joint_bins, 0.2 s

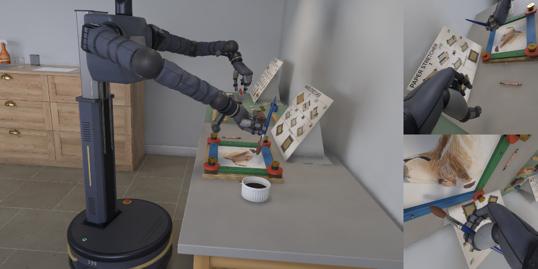R joints 80 31 -110 85 24 -14 -45, 687 -62 140, 96 12 -24, -24 79 -57, 9, tips 15 35 124, 24 60 125, 6 60 125, -10 43 56, -20 39 54. L joints 53 72 -52 111 80 -59 0, 514 302 224, 1 0 -100, -82 57 0, 28, tips 15 -17 125, 15 -77 126, 6 -43 74, -10 -40 66, -21 -39 60. Torso joints 689. Base. Camera 827 -1289 501, -29 91 -31, 95 31 4

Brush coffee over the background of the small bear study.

147 102 93 114 138 150 116 0 128 128 128 128 128 128 128 128 128 128 128 128 128 128 128 128 128 128 128 128 128 128 75 128 128 128 128 128 128 128 128 128 128 128 128 128 128 128 128 128 128 128
